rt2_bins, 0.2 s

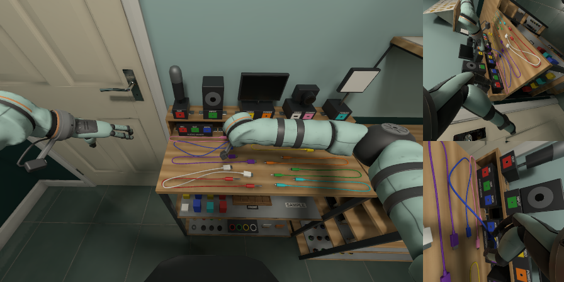R 544 -87 918, 20 -39 -90, 88 47 0, 3, tips 14 27 90, 15 49 92, 5 38 53. L 443 288 1025, 40 17 -90, -37 93 0, 81, tips 13 10 103, 18 -89 104, 3 -90 105. Base. Head 0 41. Camera 143 1 1364, 66 0 -75, 0 -100 0

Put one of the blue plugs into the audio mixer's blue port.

0 131 144 133 128 128 166 255 128 128 128 128 127 127 128 128 128 128 128 128 128 128 128 0 128 128 128 128 128 128 128 128 128 128 128 128 128 128
